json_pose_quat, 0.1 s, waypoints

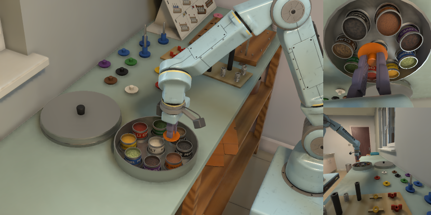R 454 196 106, 0 0 -100, 0 100 0, 15. Camera 77 1107 920, 33 -73 -59, -89 -44 5
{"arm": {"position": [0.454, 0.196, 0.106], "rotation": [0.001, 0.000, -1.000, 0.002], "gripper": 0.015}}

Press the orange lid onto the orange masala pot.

{"arm": {"position": [0.431, 0.226, 0.095], "rotation": [0.002, 0.000, -1.000, 0.001], "gripper": 0.000}}
